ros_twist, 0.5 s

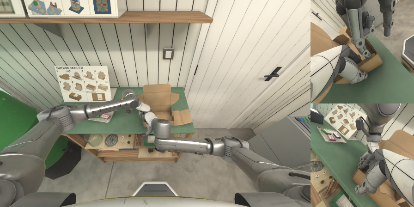R 504 61 78, 17 20 -97, 90 38 24, 42, tips 12 11 134, 17 91 136, 7 47 80, -10 44 72. L 590 80 21, 0 14 -99, -4 99 14, 6, tips 16 -38 134, 24 -60 135, 6 -60 135, -12 -60 132. Base. Head 0 48. Camera 131 0 695, 67 0 -74, 0 -100 0

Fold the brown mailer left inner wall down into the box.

right_twist: {linear: {x: 0.000, y: 0.000, z: 0.000}, angular: {x: 0.00, y: 0.00, z: 0.00}}
right_gripper: {position: 0.041}
right_thumb: {thumb_x: 0.000, thumb_y: 0.000, thumb_z: 0.000}
right_index: {index_x: 0.000, index_y: 0.000, index_z: 0.000}
right_middle: {middle_x: 0.000, middle_y: 0.000, middle_z: 0.000}
right_ring: {ring_x: 0.000, ring_y: 0.000, ring_z: 0.000}
left_twist: {linear: {x: 0.000, y: 0.001, z: 0.023}, angular: {x: -0.10, y: -0.01, z: 0.01}}
left_gripper: {position: 0.000}
left_thumb: {thumb_x: 0.002, thumb_y: 0.000, thumb_z: 0.000}
left_index: {index_x: 0.000, index_y: 0.000, index_z: 0.000}
left_middle: {middle_x: 0.000, middle_y: 0.000, middle_z: 0.000}
left_ring: {ring_x: 0.000, ring_y: 0.000, ring_z: 0.000}
cmd_vel: {linear: {x: 0.000, y: 0.000}, angular: {z: 0.000}}
head: {pan: 0.00, tilt: 0.00}
